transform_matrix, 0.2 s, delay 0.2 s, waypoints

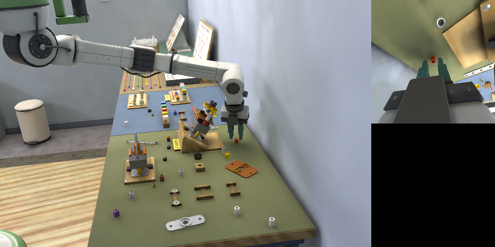R 944 158 35, 9 19 -98, -90 44 0, 26. Base. Camera 658 -991 608, 8 91 -40, 99 -11 -6
matrix: -0.431 -0.898 0.095 0.944 -0.877 0.441 0.193 0.158 -0.215 0.000 -0.977 0.035; gripper: 0.026
base: 0.000 0.000 0.000

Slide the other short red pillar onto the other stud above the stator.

matrix: -0.428 -0.899 0.090 0.944 -0.879 0.437 0.189 0.158 -0.209 0.002 -0.978 0.023
base: 0.001 0.000 0.000
